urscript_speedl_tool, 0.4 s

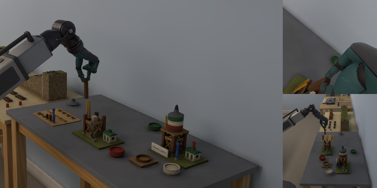R -196 437 1666, -1 100 1, 78 0 63, 0, tips 15 35 122, 16 58 121, 7 33 70, -7 29 64, -17 31 56. Base. Camera 678, 1 28 96, 100 -5 0

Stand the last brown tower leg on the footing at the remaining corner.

speedl(in_tool([-0.148, -0.025, 0.164, 0.00, 0.00, 0.00]), a=5)
rq_move(255)
set_thumb([0.001, 0.001, 0.001])
set_index([0.000, 0.001, 0.000])
set_middle([0.000, 0.000, 0.007])
set_ring([-0.002, 0.004, 0.004])
set_little([0.000, 0.000, 0.005])
set_base([0.000, 0.000, 0.000])
